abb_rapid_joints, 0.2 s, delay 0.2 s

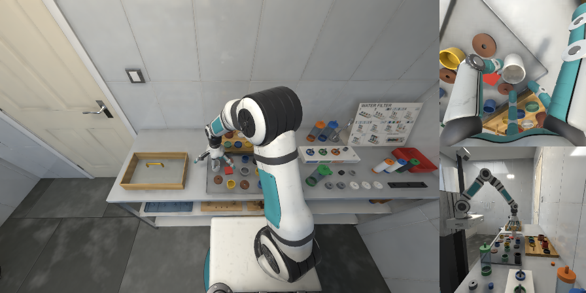R joints -24 30 111 0 39 35, 512 205 91, 0 0 -100, 98 -18 0, 63, tips 0 -39 147, 113 -36 129, 23 32 147, -23 32 147, -112 -36 129. Torso joints 699. Base. Camera 19 187 820, 64 -1 -77, -1 -100 0
MoveAbsJ [-24.4,29.9,111.0,-0.2,39.3,35.1], vmax, fine, tool0;
g_MoveTo 62.5;
Set_thumb [0.0,-39.3,146.7];
Set_index [112.9,-36.3,128.8];
Set_middle [23.0,32.0,146.7];
Set_ring [-22.9,31.5,146.8];
Set_little [-112.4,-36.2,129.4];
Set_torso [698.9];
Set_base [0.0,0.0,0.0];

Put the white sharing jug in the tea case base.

MoveAbsJ [-24.4,31.6,110.7,-0.2,37.9,35.2], vmax, fine, tool0;
g_MoveTo 62.3;
Set_thumb [0.0,-39.1,146.7];
Set_index [112.3,-36.3,129.4];
Set_middle [22.8,31.8,146.7];
Set_ring [-22.7,31.4,146.5];
Set_little [-112.3,-36.0,129.5];
Set_base [-0.3,0.2,0.0];
